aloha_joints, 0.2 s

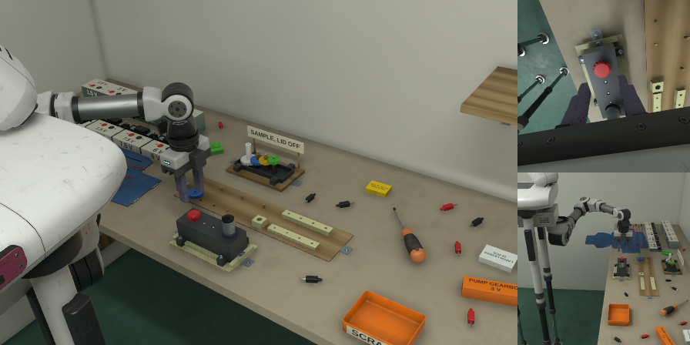R joints -69 107 81 123 70 88 43, 628 26 138, -1 -1 -100, 99 -14 -1, 40. Torso joints 568. Camera -229 -677 892, 72 44 -55, 49 -87 -6
[-1.198, 1.873, 1.408, 2.141, 1.216, 1.535, 0.745, 0.36, 0.568]

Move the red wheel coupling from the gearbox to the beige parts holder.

[-1.199, 1.845, 1.462, 2.165, 1.270, 1.501, 0.737, 0.36, 0.568]
